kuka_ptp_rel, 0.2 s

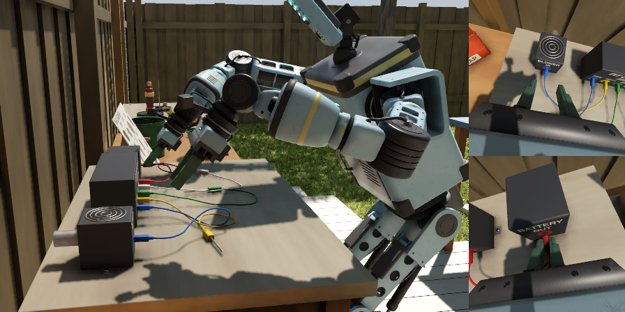R joints 135 17 -122 79 -109 49 76, 709 -109 898, 61 1 -79, -1 -100 -2, 12. L joints 106 64 -59 90 -111 74 23, 647 452 1010, 62 0 -79, 0 -100 -1, 40. Torso joints 372. Base. Camera 688 1341 1281, -17 -96 -25, -99 17 0

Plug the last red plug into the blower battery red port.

R: PTP_REL {A1 -0.51, A2 -0.46, A3 0.25, A4 -1.59, A5 0.66, A6 -0.22, A7 -1.25}
R: GRIP(0.0)
L: PTP_REL {A1 0.00, A2 -0.12, A3 -0.03, A4 -0.20, A5 -0.02, A6 -0.02, A7 -0.09}
SET_base({forward -0.3, left -0.1, turn_left -0.02})
